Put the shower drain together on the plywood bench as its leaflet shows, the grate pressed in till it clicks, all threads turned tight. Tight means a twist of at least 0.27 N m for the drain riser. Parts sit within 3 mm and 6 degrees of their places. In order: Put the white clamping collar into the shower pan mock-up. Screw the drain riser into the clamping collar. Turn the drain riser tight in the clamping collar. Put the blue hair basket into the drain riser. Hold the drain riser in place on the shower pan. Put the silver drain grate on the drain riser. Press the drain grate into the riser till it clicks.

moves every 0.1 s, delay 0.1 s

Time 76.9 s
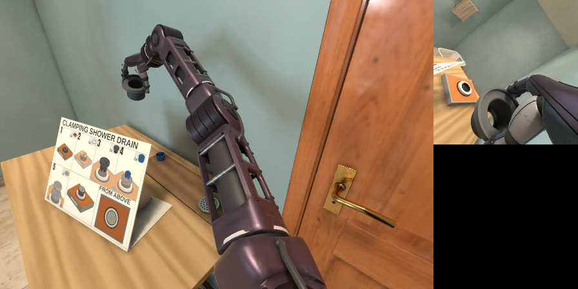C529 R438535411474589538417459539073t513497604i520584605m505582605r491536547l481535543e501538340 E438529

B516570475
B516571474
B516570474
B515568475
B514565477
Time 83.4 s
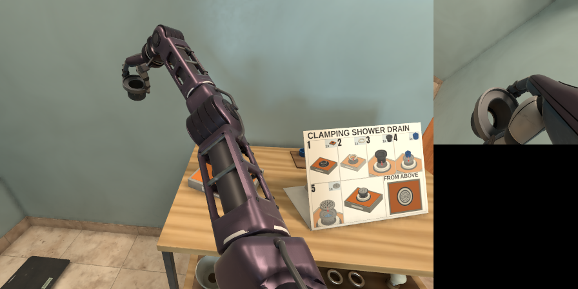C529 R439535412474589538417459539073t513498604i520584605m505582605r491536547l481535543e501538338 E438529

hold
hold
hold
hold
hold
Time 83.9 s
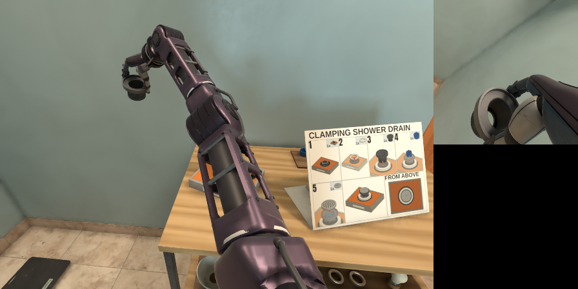C529 R439535412474589538417459539073t513498604i520584605m505582605r491536547l481535543e500538338 E438529

R511509498499500499500
R523521497498500498500
R535533499497501497500
R540539498496501497500
R541542498496501497500
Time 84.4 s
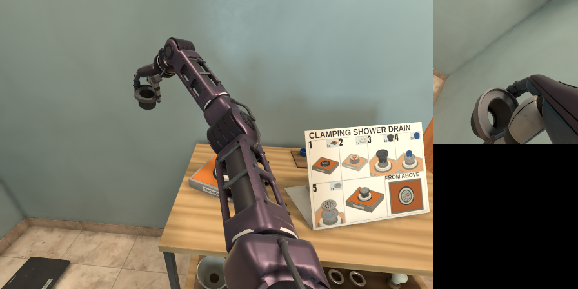C529 R448544411477590536417463541073t513498604i520584605m505582605r491536547l481535543e509545341 E438529

R542543497496501497500
R542542498496501497500
R544541498495501497500
R544540498494500496500
R545539498494500495500
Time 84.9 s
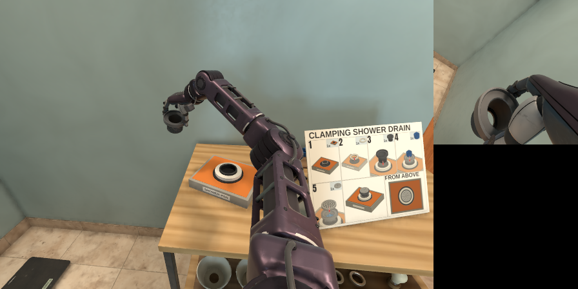C529 R469566411483594530416470545073t513498604i520584605m505582605r491536547l481535543e532556341 E438529

R546538498493499495500
R546536497492499495500
R547535497491498494500
R547534497490498494500
R547533497489498494500
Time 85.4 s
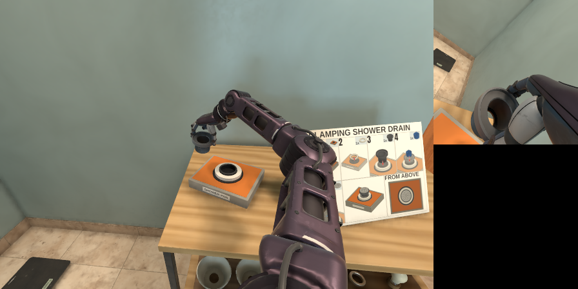C529 R492585410491598517413484546073t513498604i520584605m505582605r491536547l481535543e547557336 E438529

R546532496489498493500
R539529496490498494500
R530525496492498495500
R517515497495499497500
hold
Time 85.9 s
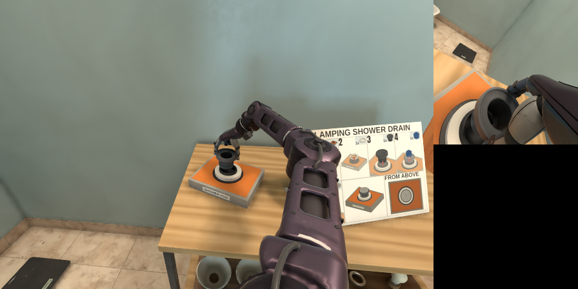C529 R512599408499600501410499545073t513498604i520584605m505583605r491536547l481535543e549557335 E438529

hold
hold
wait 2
R498499499
hold
hold
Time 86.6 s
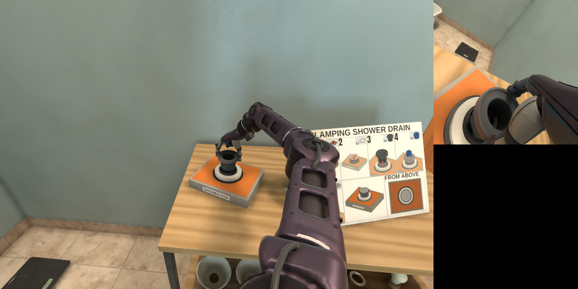C529 R512600408500600500410500545073t513498604i520584605m505583605r491536547l481535543e549558335 E438529

hold
R500500499
R500501499
R500503500
R499504499
R499505499
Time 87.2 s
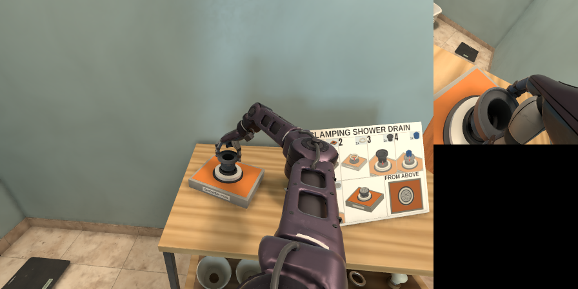C529 R512601408500600500410500545073t513498604i520584605m505583605r491536547l481535543e548558335 E438529

R500505498
R500505499
R500505499
R499505499
R499505498
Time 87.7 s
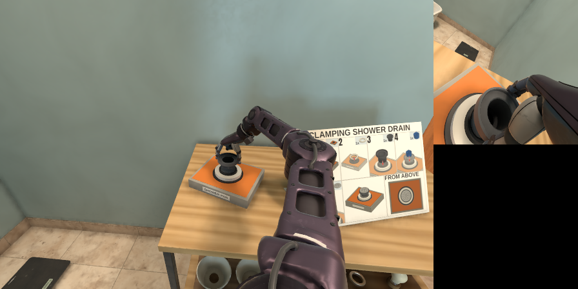C529 R512604408500600500410500545073t513498604i520584605m505583605r491536547l481535543e548558335 E438529

R499505498
R499499499
hold
hold
Rt500529499i498490502m500483500
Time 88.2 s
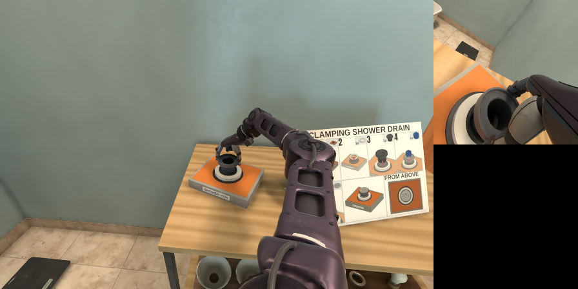C529 R513605408500600500410500545073t513498604i520585605m505583605r491536547l481535543e548558335 E438529

hold
hold
R498499499500505499500
R499500499500520499500
R499501499500534500500
R499501499500542500500
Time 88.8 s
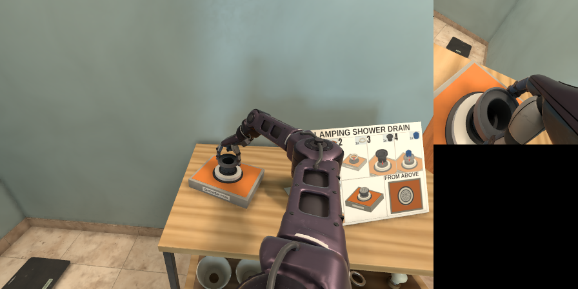C529 R513605408500600500419500559073t513497604i520585605m505582606r491536547l481535543e551557334 E438529

R498502499499543500500
R498502499499543500500
R497501500500543500500
R498501500500543500500
R498502501499544500500
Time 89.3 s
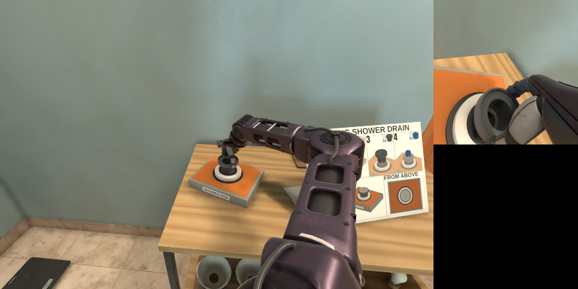C529 R512605408500600501479499598073t511497604i519584606m505582606r491536547l481535543e556551331 E438529

R498502501499544500500t503530500
R498502501499539500500
R498502502499524499500
R499501501499510499500t505532500i499492502m501485500
hold
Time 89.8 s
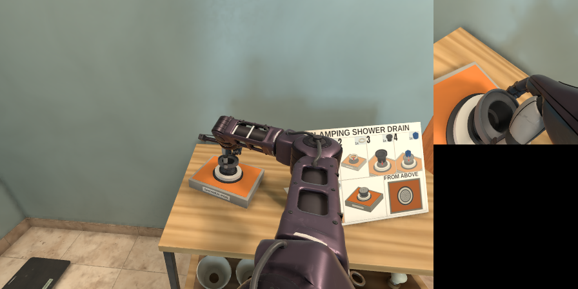C529 R512605409500600501536499593073t509496604i519583606m505581606r491536547l481535543e550556335 E438529

Rt507532500
R499500500500500500500t506529500i499492501m500487499
R498501501499500500500t502513502i500496501m500494500
R498501502497500500500t499499500i500501500m500501500
R498502502t499498500i500503499m500503500
